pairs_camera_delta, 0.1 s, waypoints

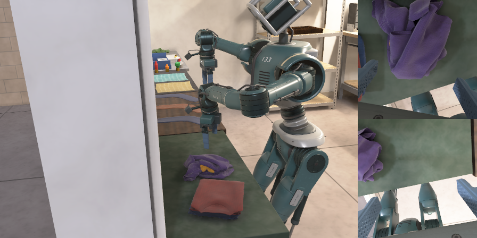R 131 -158 1689, 5 94 34, -13 -33 93, 110. L 131 78 1514, 8 88 47, 35 -46 81, 110. Base. Camera 1555, -5 -94 -34

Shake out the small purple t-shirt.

R: position x=+0 y=+0 z=+0 | L: position x=-6 y=+15 z=-13 rotation rx=+0.6 ry=+2.1 rz=-1.3 | base forward=+0 left=+0 turn_left=+0.0
